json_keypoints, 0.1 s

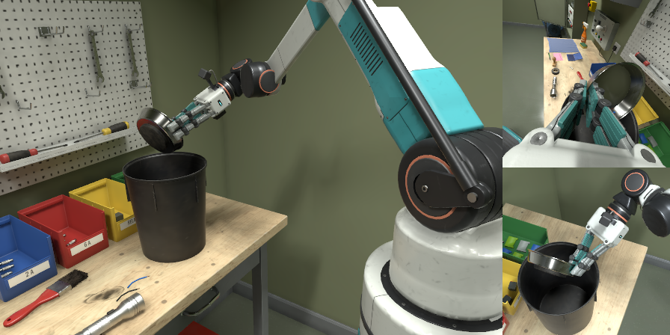R 424 -611 389, 82 32 -48, 36 -93 -1, 7. Camera 392 427 658, -15 -92 -35, -98 17 -3
{"arm": {"points": [325.7, -649.2, 445.7, 418.9, -597.8, 388.7, 428.7, -623.2, 388.4]}}

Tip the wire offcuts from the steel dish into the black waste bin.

{"arm": {"points": [317.9, -656.6, 429.7, 418.3, -602.9, 390.5, 425.6, -621.5, 388.9]}}
